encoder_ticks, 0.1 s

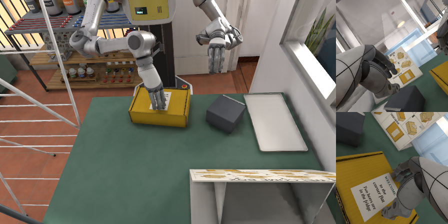R joints 69 21 -58 90 45 -83 50, 699 66 105, -7 -7 -100, 91 41 -9, 79, tips 11 6 133, 25 103 135, 7 99 136, -12 97 131. L joints 9 40 -13 133 0 -53 42, 620 301 175, 70 -8 -71, -71 7 -70, 22, tips 15 -32 134, 25 -69 135, 7 -69 135, -11 -70 131. Torso joints 633. Base. Camera 1301 173 690, -66 -7 -75, -3 100 -7
2830,2285,1390,3076,2559,1105,2617,79,11,6,133,25,103,135,7,99,136,-12,97,131,2148,2507,1896,3560,2049,1446,2523,22,15,-32,134,25,-69,135,7,-69,135,-11,-70,131,633,0,0,2048

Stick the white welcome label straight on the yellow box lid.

2815,2331,1407,3155,2542,1086,2655,76,11,7,134,25,97,136,7,97,136,-12,97,131,2148,2507,1896,3561,2048,1445,2523,22,15,-31,134,25,-69,135,7,-69,135,-11,-70,131,633,0,0,2048
